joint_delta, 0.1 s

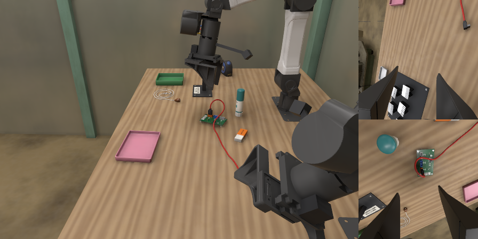R joints 5 1 105 65 84 22, 329 -240 116, 15 12 -98, 26 95 16, 75. L joints -20 -42 143 48 63 74, 280 256 133, 59 -27 -76, -79 -3 -61, 75. Camera 379 618 455, 7 -87 -48, -100 -7 -2

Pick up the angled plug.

R504567455537484517500 L542522477513517450500
